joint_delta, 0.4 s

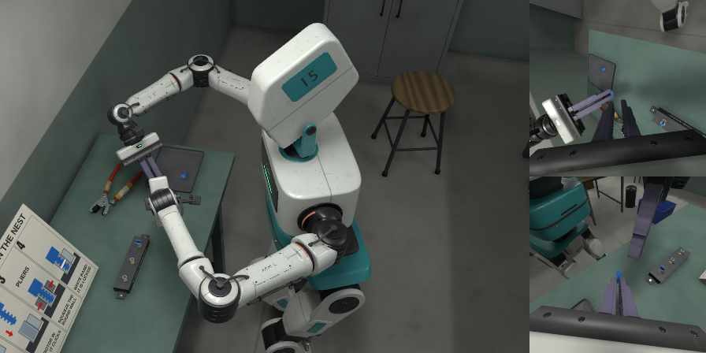R joints 93 49 -94 83 -46 87 -78, 440 -165 107, -35 57 -74, 91 38 -13, 7. L joints 98 27 -93 102 -75 47 -103, 446 -96 145, 7 -67 -74, -5 73 -68, 16. Torso joints 323. Base. Camera 372 963 1403, -14 -65 -75, -98 20 2

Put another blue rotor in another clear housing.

R484479506468545496546493 L491510504514496479511500 B500500500
